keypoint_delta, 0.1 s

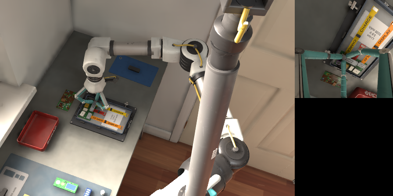R -80 1254 780, 0 100 0, -31 0 -95, 13, tips 0 -11 166, 13 6 167, -12 6 167. Camera 2037, 10 83 55, 99 -11 0

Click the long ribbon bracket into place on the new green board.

R500501500499500496502500505t500500500i497499499m503500499
